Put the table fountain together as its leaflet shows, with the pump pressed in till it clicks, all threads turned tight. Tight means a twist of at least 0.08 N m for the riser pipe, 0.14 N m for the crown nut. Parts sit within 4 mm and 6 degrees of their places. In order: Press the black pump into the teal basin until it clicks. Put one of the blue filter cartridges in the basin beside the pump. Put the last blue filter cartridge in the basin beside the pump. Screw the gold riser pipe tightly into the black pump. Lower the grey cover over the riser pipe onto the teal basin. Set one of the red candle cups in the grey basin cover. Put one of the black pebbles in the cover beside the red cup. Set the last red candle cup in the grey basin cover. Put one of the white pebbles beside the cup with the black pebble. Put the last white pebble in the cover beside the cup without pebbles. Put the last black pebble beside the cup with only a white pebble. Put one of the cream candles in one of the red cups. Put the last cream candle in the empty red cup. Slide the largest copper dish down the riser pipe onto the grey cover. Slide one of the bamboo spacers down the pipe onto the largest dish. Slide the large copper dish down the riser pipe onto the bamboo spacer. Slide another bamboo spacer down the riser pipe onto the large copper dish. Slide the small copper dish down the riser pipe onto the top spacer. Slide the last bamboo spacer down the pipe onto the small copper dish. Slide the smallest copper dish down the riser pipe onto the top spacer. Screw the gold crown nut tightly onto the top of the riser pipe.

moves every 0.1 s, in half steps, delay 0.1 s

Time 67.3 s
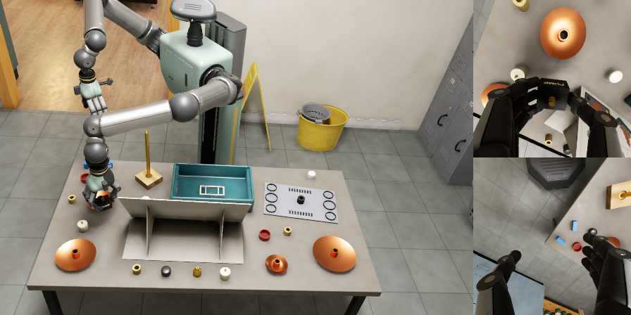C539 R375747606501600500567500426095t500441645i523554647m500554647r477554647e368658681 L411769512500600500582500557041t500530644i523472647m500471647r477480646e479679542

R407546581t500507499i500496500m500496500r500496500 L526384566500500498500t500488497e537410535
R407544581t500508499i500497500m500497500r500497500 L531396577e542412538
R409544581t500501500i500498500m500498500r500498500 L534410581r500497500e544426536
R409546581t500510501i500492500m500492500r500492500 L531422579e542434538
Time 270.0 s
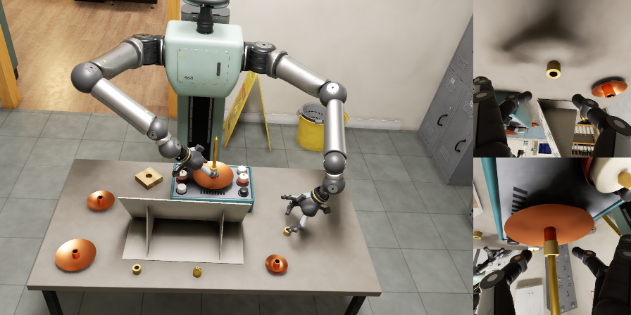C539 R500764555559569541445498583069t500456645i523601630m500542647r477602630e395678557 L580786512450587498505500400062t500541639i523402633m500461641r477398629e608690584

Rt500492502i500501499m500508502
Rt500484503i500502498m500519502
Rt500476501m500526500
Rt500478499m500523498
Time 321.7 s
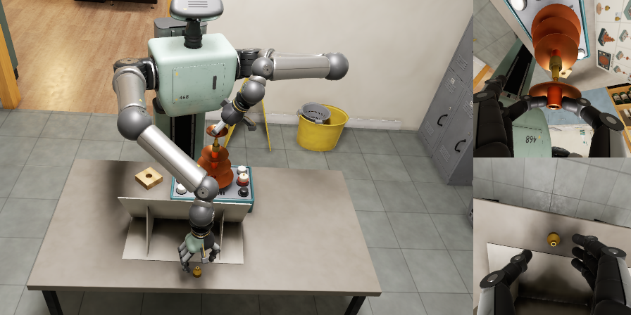C539 R498784461499600501405500469065t500458645i523540647m500540647r477540647e444679502 L505721557455586522455499411018t500522629i523422644m500486631r477411640e601661585

L500508500506500500500
L498512500
L500514502
L499516504
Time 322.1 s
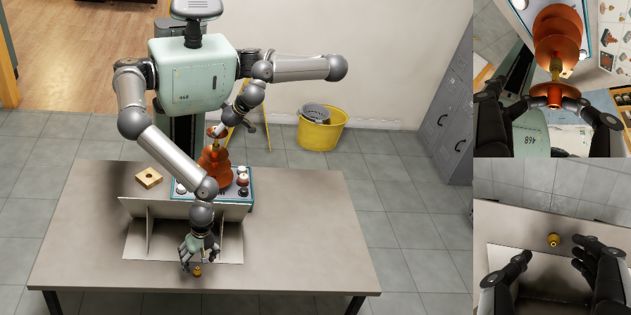C539 R498784461499600501405500469065t500458645i523540647m500540647r477540647e444679502 L505723557455586525455502411018t500522629i523422644m500486631r477411640e601662583

L499516504
hold
hold
hold
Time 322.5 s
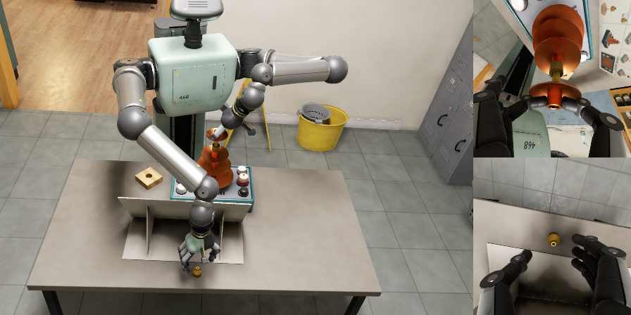C539 R498784461499600501405500469065t500458645i523540647m500540647r477540647e444679502 L505725557455586525455502411018t500522629i523422644m500486631r477411640e601663583

L500502502
R500504502t500502500i500498500m500498500r500498500 Lt500492497i500500501m500512493
R498524501t500505500i500495500m500495500r500495500 L498510501m500513493
R496546501t500508500i500491500m500491500r500491500 L498516501
R496554501t500511500i500489500m500489500r500489500 L500524502t500492496
R496546501498500500500t500512500i500489500m500488500r500488500e499544498 L500526502
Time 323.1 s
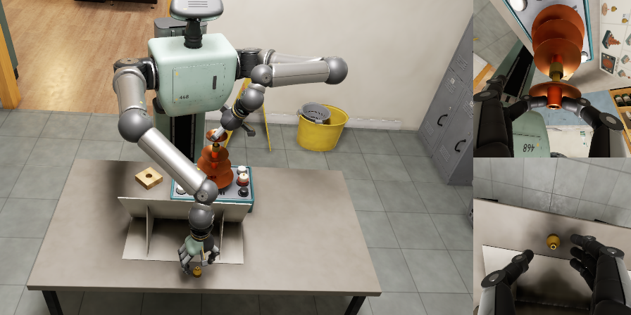C539 R498790461499600501405500469054t500463645i523534647m500534647r477534647e446684502 L505728557455586525455502411018t500522629i523422645m500486631r477411640e601665582

R497538503t500512500i500488500m500488500r500488500e498536500 L500522502
R498530501t500512500i500488500m500488500r500488500e504524499 L500518502
R500520502t500512500i500489500m500493500r500494500 L500518502
R500512502t500506500i500494500m500499500r500494500 L500518502
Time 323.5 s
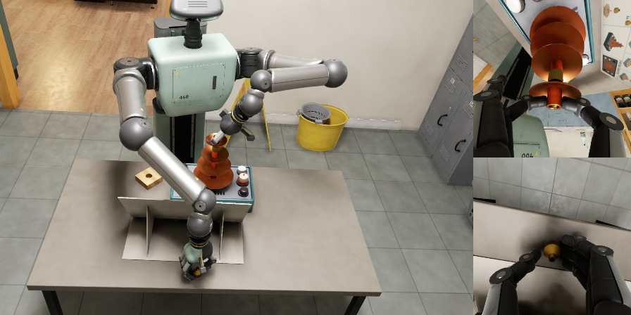C539 R497798461500600501405500469027t500476645i523520647m500521647r477520647e446690501 L505732557455586525455502411018t500522629i523422645m500486631r477411640e601667582

Rt500502499i500499499m500497499r500498499 L500514502
Rt500506497i500499498m500494498r500496498 L500510502
Rt500510496i500496498m500491497r500495498
Rt500512495m500491497
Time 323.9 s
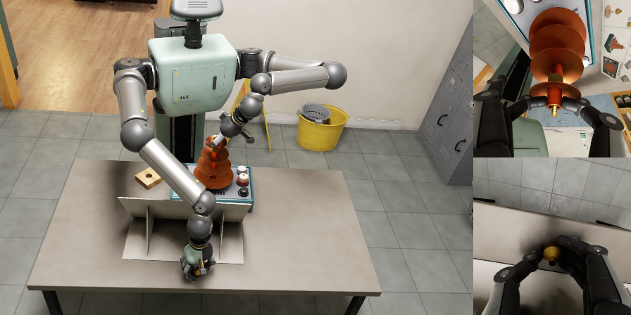C539 R497799462500600500405500469024t500479645i523516645m500521647r477515645e446690501 L505734557455586525455502411018t500521629i523422645m500486631r477411640e601668581

Rt500511496i500496499m500489497r500496499
hold
hold
R500480500t500509497i500499500m500487497 Lt500496498m500507496
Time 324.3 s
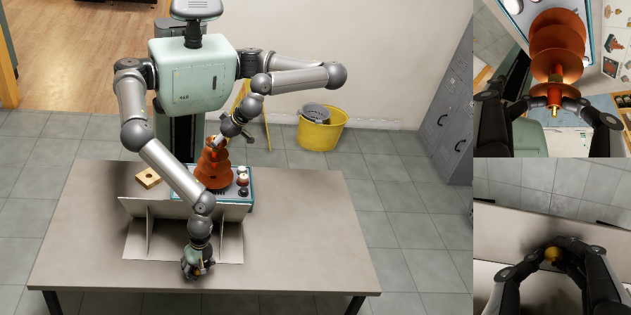C539 R497799461500600500405500469023t500481644i523512645m500522647r477511645e446690501 L505734557455586525455502411018t500521629i523422645m500486631r477411640e601668581

R500456502i500499500m500487496r500499500 L500504502t500500499m500501500
R500428502500502500500 L501502502t500501500m500499500
R499410504500504500500 L501498502
R499390506500508500500 L506488500t500501500m500499500
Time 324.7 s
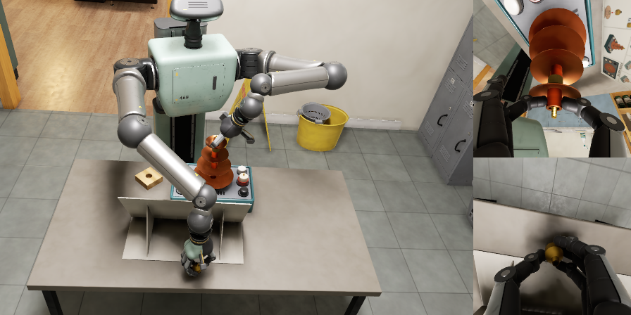C539 R497785461500600500405500470023t500482644i523511645m500522647r477511645e442681501 L505734557455586525455502411020t500523629i523422645m500485631r477411640e602668581

R500376508502510500500i500499500m500485496r500499500 L514476493t500502500m500498500
R500370508502510500500 L528468487499500498500t500505500i500498499m500495500r500499499
R501366511500512500500e495418519 L549468479496500493500t500508500i500487493m500490500r500493495
R500368515500514500500e501412527 L574482469493500488500t500510502i500483490m500487500r500491493e504454532
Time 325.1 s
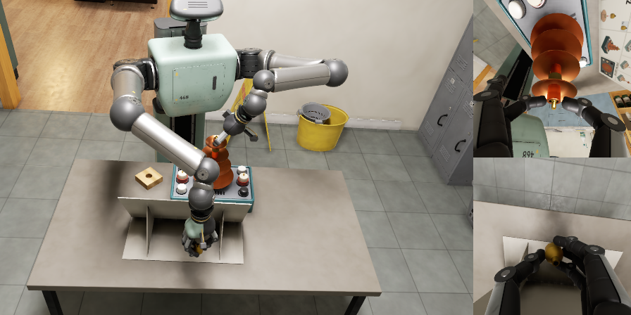C539 R498761462500600500403500477023t500482644i523511645m500522648r477510645e439665504 L510729555456587524455502411025t500525629i523421645m500482631r477412641e603664585

R503366519500514500500e507408537 L597496461490500483500t500511504i500483489m500487501r500492494e498438539
R504374534502514500500e505406545 L608506455489500479500t500511508i500489492m500487505e490430539
R503382552502514500500e496410547 L612510456488500474500t500512512i500492493m500488510r500496497e483430535
R503402579500514500500e480418546 L613510454485500471500t500512512i500495495m500492511r500496497e479436528
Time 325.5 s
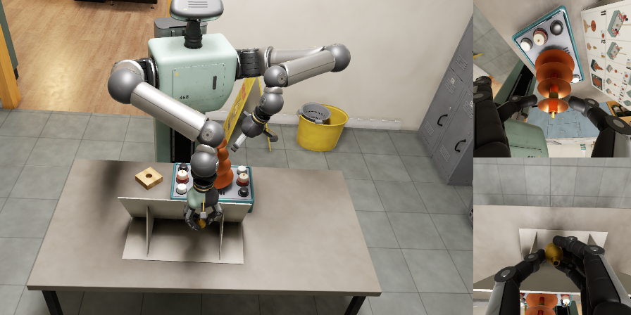C539 R498733468500600500401500487023t500482644i523510644m500522648r477510645e438644512 L532728545468593518455501410053t500537634i523402633m500466634r477406637e601650594

R503430604500516500500e470430544 L611510454485500471500t500511509i500496497m500489511r500496497e478446521
R504462623502516500500e464448534 L611510454484500473500t500508504m500491506r500496496e482464512
R504488631502514500500t500509498m500484495 L611512454486500474500t500504501m500494503r500496496
R505502635502514500500 L606512457487500476500t500499500
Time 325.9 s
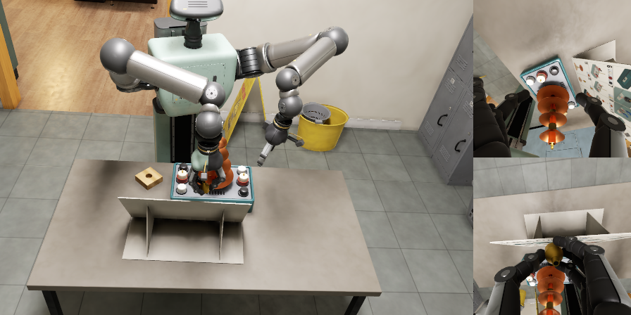C539 R499719491500600500400500499023t500482644i523510644m500522648r477510645e430633520 L557730535486599507456500410080t500550645i523397629m500453646r477403634e598643597

R505508633502516500500 L593510460488500481500r500497498
R507508634502514500500 L571510471491500485500t500498499
R508506638502512500500e507492506 L550510482494500490500t500499500r500496497
R511502637502512500500t500510497i500499500r500499500e518488511 L523508491r500496496
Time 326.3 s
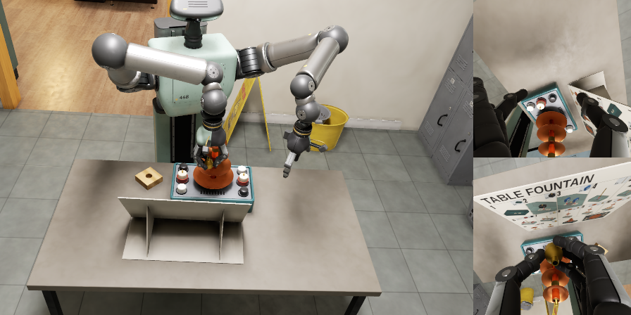C539 R501720519500600500400500509023t500481645i523510644m500522648r477510645e428632521 L576732528498600501456500410079t500549645i523397629m500452646r477401633e599643597

R511498635502512500500e528490513 L507504498
R513496629502510499500e536492513 Lr500497497
R512496616502508499500i500499500m500483494r500499500e540492514 Lr500498498
R511502587502506500500
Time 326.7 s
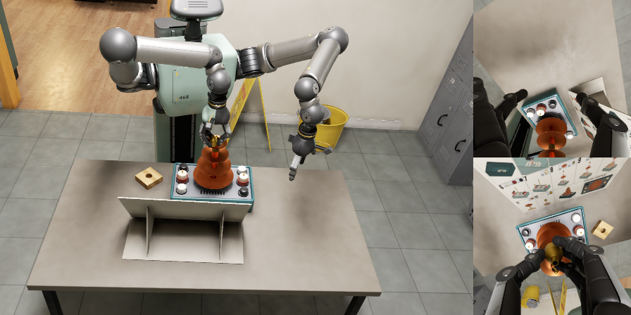C539 R503719547500600499402500517023t500482645i523510644m500522648r477509645e435629524 L578733527499600500456500410080t500550645i523397629m500452646r477401632e599643597

R508506558502504500500t500509497m500484495 L498502501500500498500
R505506530t500508497m500486495
Ri500501500r500501500 Lr500498498
Rt500507498m500486496 Lr500495496
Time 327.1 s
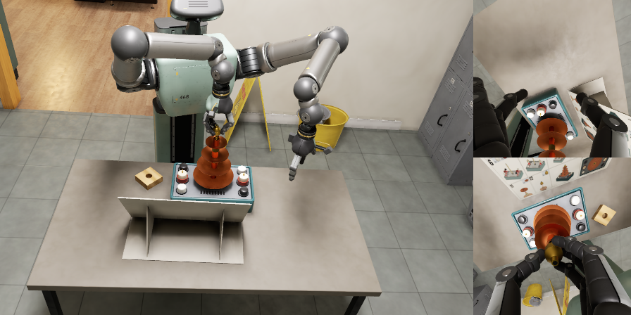C539 R505720557499600500402500520023t500481645i523509644m500522648r477508645e439629525 L578733527500600501455500410080t500550645i523397629m500452646r477402633e598643596

Rm500485495
Rm500484495
Rt500508497
R500500502 L498500501r500498498
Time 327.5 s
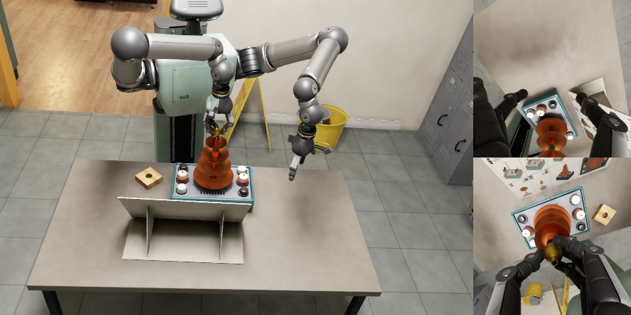C539 R505720557500600500402500520023t500481645i523510644m500521648r477509645e439629525 L578733527500600500455500410080t500550645i523397629m500452646r477399631e598643596

L498498501
hold
Lr500497498
hold
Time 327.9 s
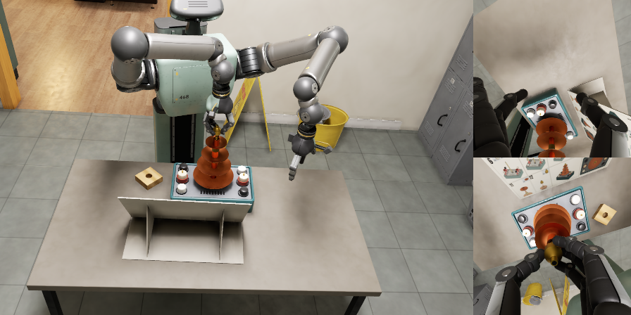C539 R505719557500600500402500520023t500481645i523510645m500521648r477509645e439629525 L578733527500600500455500410080t500550645i523397629m500452646r477399631e598643596

Rt500509497 Lr500498498
R498504501500500502500i500499500
R500510502501500504500
R500514502500500506500
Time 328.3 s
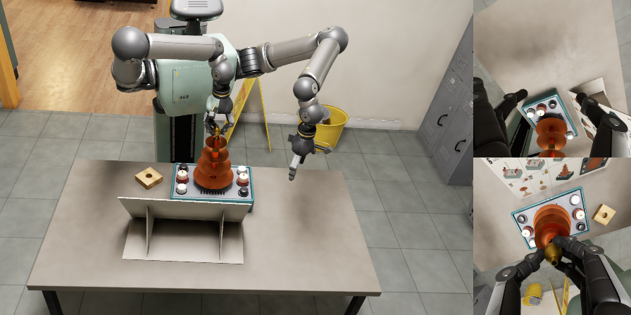C539 R505720557498600500402498520023t500481645i523509644m500521648r477509645e441629525 L578733527500600500455500410080t500550645i523397629m500452646r477397629e598643596

R500514500
R498512501
R498510501
R498508501500476498500
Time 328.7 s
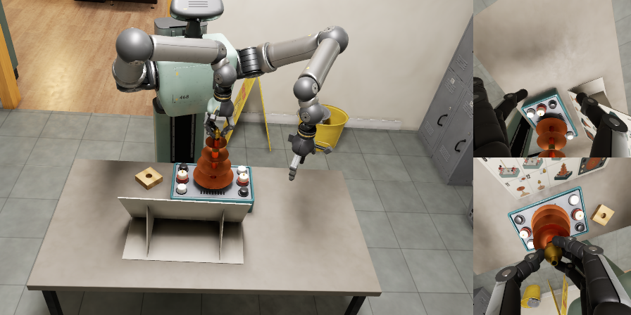C539 R505723557496600500402496520023t500481645i523509644m500521648r477509645e443630525 L578733527500600500455500410080t500550645i523397629m500452646r477397629e598643596

R497506503500430498500
R497504505500400500500e498482518
R497502505500388500500 L498500501
R495500505500388500500
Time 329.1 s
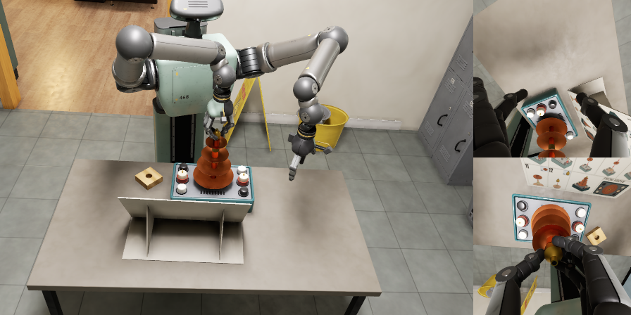C539 R505724557497600499410497457023t500481645i523509644m500521648r477509645e442627527 L578733527500600500455500410080t500550645i523397629m500452646r477397629e598643596

R495500503500388500500
R496502501500390498500e488484515
R496502501500388498500t500508497i500501500
R494500500500388500500
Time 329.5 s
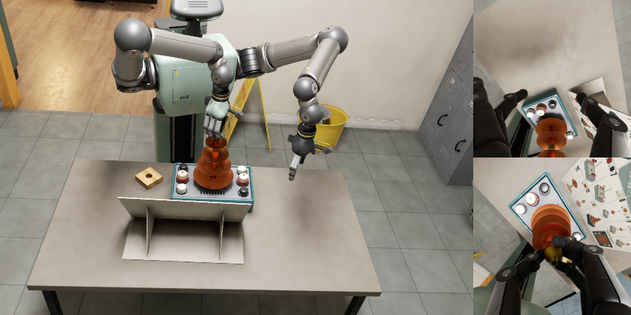C539 R504724557500600497472497404023t500481645i523509644m500521648r477509645e440624530 L578733527500600500455500410080t500550645i523397629m500452646r477397629e598643596

R496498501500388500500
R496500501500412498500
R498500501500456498500t500510497i500499500m500484494r500499500
hold
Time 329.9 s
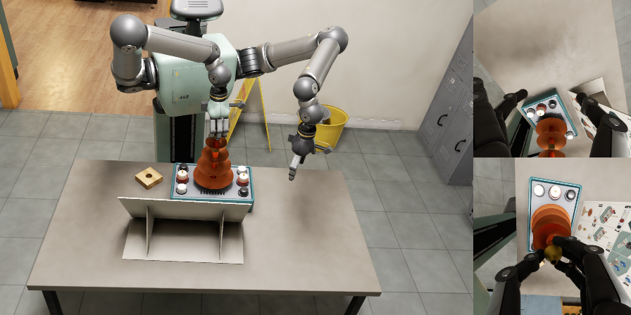C539 R504724557502600498531497405023t500480645i523510645m500521648r477509645e437623531 L578733527500600500455500410080t500550645i523397629m500452646r477397629e598643596

Rt500511497
hold
R498502501t500510497m500486495
R498504501t500508497i500501500r500501500
Rt500507498m500487496
R498506501t500506498i500502501m500488497r500502501
R500506502500524500500
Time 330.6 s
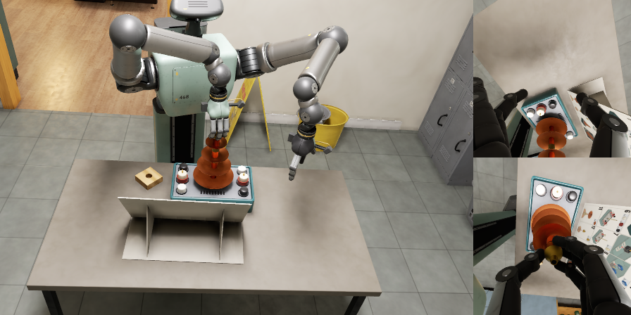C539 R504724557502600498531497405023t500481645i523510645m500521648r477509645e437623531 L578733527500600500455500410080t500550645i523397629m500452646r477397629e598643596

R500506502500568500500t500507498m500487496e514504502
R501506502500600502500
R501504502500610502500
R501504502500612500500
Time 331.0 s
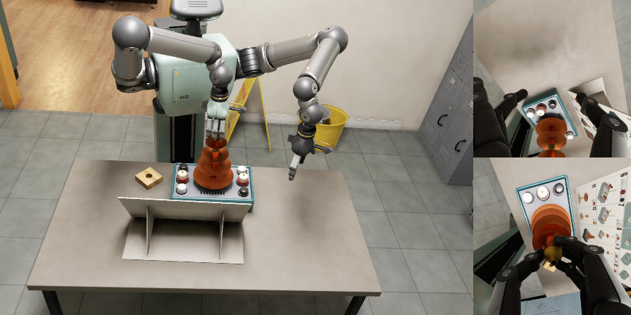C539 R504724557499600497470497405023t500480645i523511645m500521647r477510645e440625530 L578733527500600500456500410080t500550645i523397629m500452646r477397629e598643596

R502506500500612500500t500506498m500488497e513514489
R500504500500614500500m500489497
R500504500500614500500
R500504498500612502500m500488496
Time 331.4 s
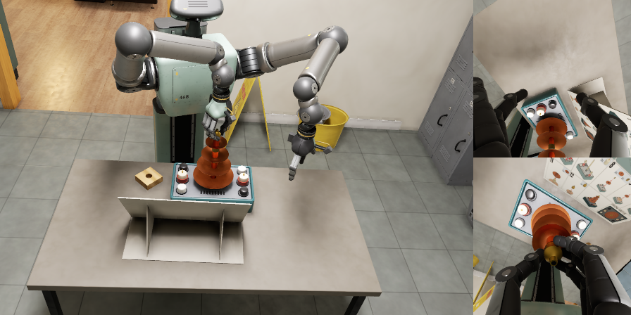C539 R505724557497600499409497459023t500480646i523511645m500521647r477510645e442628527 L578733527500600500455500410080t500550645i523397629m500452646r477397629e598643596

R500504498500610502500t500507498m500487496e507516487
R500504498498612500500
R499504498498612500500
R499504498500614500500
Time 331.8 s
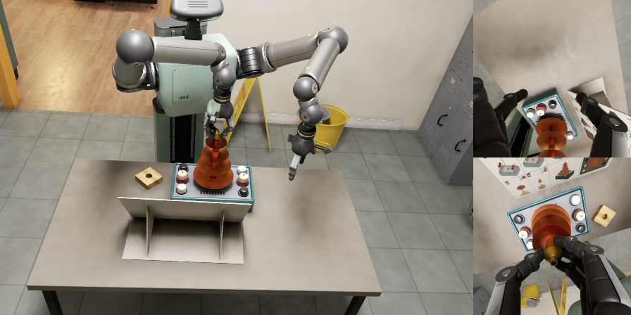C539 R505724557497600501408497539023t500480646i523511645m500521647r477510645e443632523 L578733527500600500455500410080t500550645i523397629m500452646r477397629e598643596

R499504498500612500500e496518483
R497504497500612500500
R497504497500612500500m500488497e494514484
R495504497500612500500e488496499
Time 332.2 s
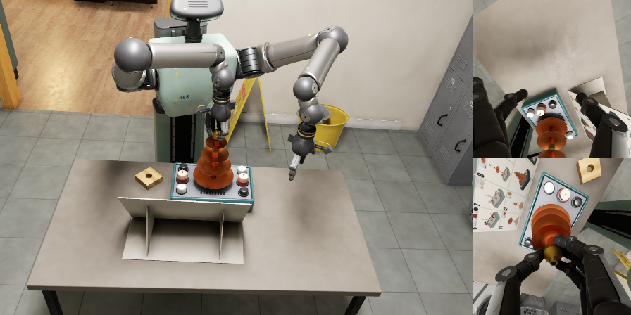C539 R505724556499600503465496594023t500480646i523511645m500521647r477510645e442635520 L578733527500600500455500410080t500550645i523397629m500452646r477397629e598643596

R494504499500614500500e487496501
R494504500500612500500
R494504500500612500500e495514488
R494504500500610500500
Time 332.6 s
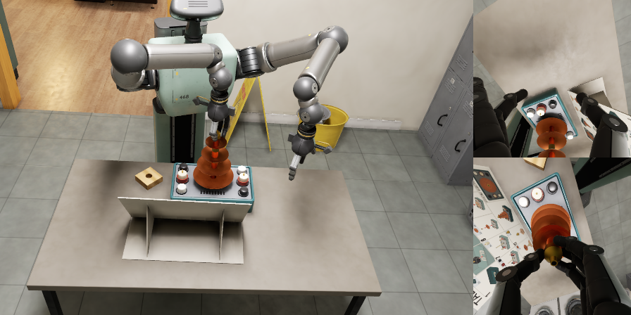C539 R504724556502600503547496588023t500481645i523511645m500521648r477510645e439636519 L578733527500600500456500410080t500550645i523397629m500452646r477397629e598643596

R495504503500610500500e497502497
R495504503500612500500t500505498m500489497e494488509
R495504503500612500500r500501500
R495504503502612500500e502504499
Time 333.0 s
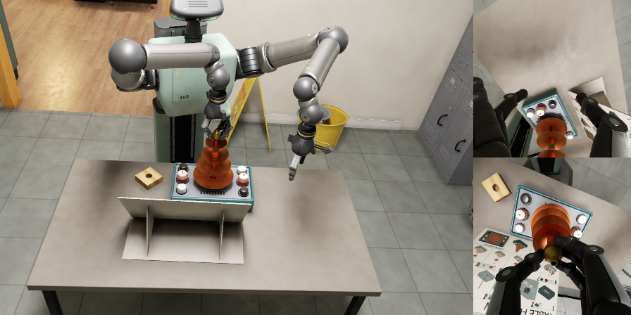C539 R504724556504600501596496526023t500480645i523511645m500521648r477510645e438636519 L578733527500600500455500410080t500550645i523397629m500452646r477397629e598643596

R495504503502612500500t500507498m500487496
R495504503500586500500t500509497i500499499m500486495r500499499
R497504503500544502500t500510497r500498499
R497504503500512502500m500485495
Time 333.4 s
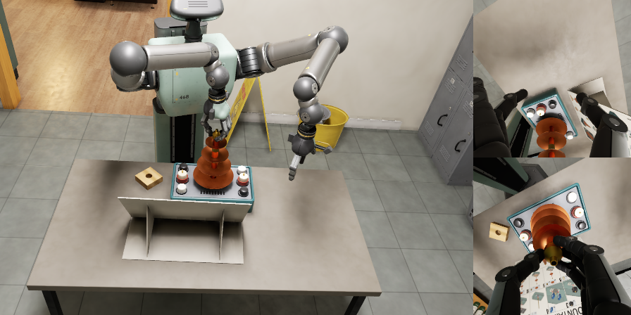C539 R504724557504600500594496467023t500481645i523510645m500521647r477510645e440637518 L578733527500600500456500410080t500550645i523397629m500452646r477397629e598643596

Rt500511496i500499499
Ri500499500r500498500
R498504501500498500500t500506498m500492498r500499500
R500506502500496500500t500499500i500501500m500499500r500501500
R502506500500494500500m500501500
